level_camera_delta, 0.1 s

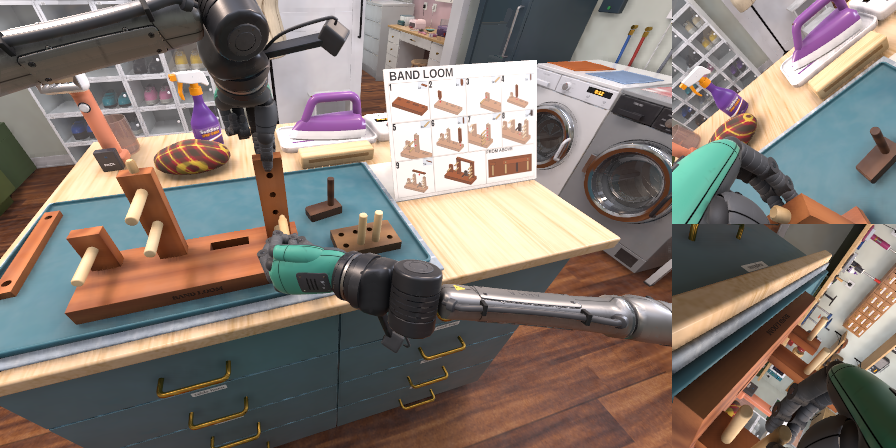R -72 318 331, -32 15 94, -93 15 -34, 5, tips 16 37 124, 24 57 125, 5 56 125, -10 43 56, -22 42 51. L -106 218 419, 1 100 0, 27 0 -96, 14, tips 14 -30 124, 23 -60 125, 5 -60 125, -10 -43 56, -22 -42 51. Base. Head -4 33. Camera 417, 1 65 76, 100 -1 0

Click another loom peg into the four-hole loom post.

R493501499509499501495t503520492i497489496m500489495r500499500l501500501 L500501500500500500486t503478493i498513495m500510496r500500500l501501501 B500500500
